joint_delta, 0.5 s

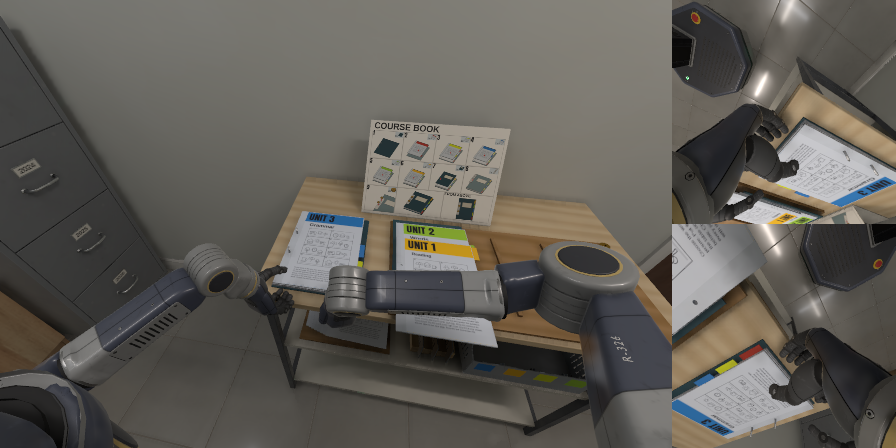R joints 4 81 -103 92 55 -68 -102, 486 80 43, 83 32 -45, -44 -13 -89, 46, tips 15 16 125, 21 78 125, 4 76 125, -12 78 121, -28 80 109. L joints 75 55 -92 113 54 -73 -163, 484 222 48, 83 -34 -43, 44 -5 90, 46, tips 15 -16 124, 21 -77 125, 4 -78 125, -12 -78 122, -28 -81 109. Torso joints 525. Base. Camera 117 17 593, 73 14 -66, 19 -98 0

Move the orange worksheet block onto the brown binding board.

R478483483612447430625501t500500500i500500500m500500500r500500500l500500500 L638555360632480555555501t500499500i500500500m500500500r500500500l500500500 B500500500
